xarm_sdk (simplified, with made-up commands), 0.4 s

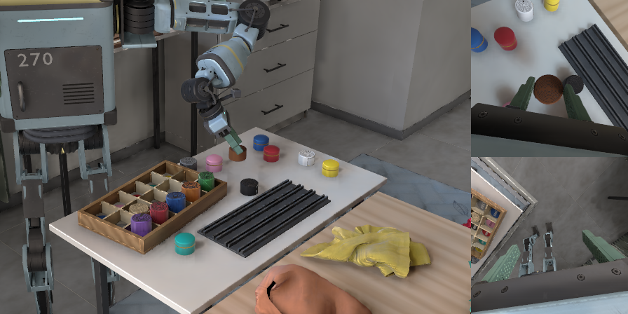R 385 -197 371, 0 0 -100, 0 -100 0, 110. L 271 495 115, 11 56 -82, 98 -19 0, 51. Base. Camera 2035 0 1025, -86 24 -46, 25 97 3
right.set_servo_cartesian([384.9, -196.8, 370.8, 179.9, -0.1, 0.1])
right.set_gripper_position(850)
left.set_servo_cartesian([271.3, 494.6, 114.7, 180.0, -35.0, 79.1])
left.set_gripper_position(392)
base.move(0.0, 0.0, 0.0)

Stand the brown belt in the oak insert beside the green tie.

right.set_servo_cartesian([385.3, -197.1, 371.0, 179.9, -0.1, 0.1])
left.set_servo_cartesian([292.6, 397.3, 125.7, 180.1, -34.9, 83.3])
left.set_gripper_position(365)
base.move(0.0, -0.1, 0.0)
